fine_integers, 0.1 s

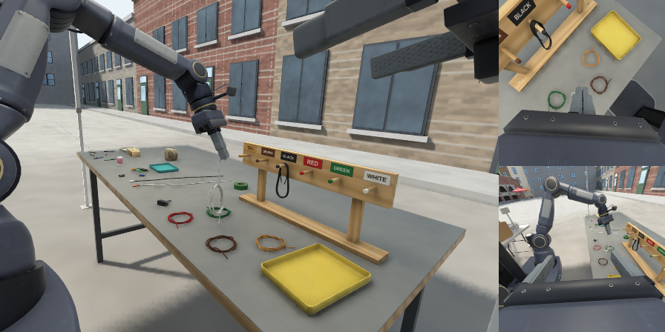R 389 -163 1199, -11 97 -24, 99 11 -1, 110. L 532 307 1020, 29 -33 -90, -76 -66 0, 1. Camera 186 -308 1152, 56 80 -22, 82 -57 5
38905,-16266,119895,-12967,-14323,-10034,11000,53220,30699,102007,26278,-11983,6108,70

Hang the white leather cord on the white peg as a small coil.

38920,-16286,119889,-12960,-14335,-10039,11000,53852,29611,102380,26405,-11651,6408,280
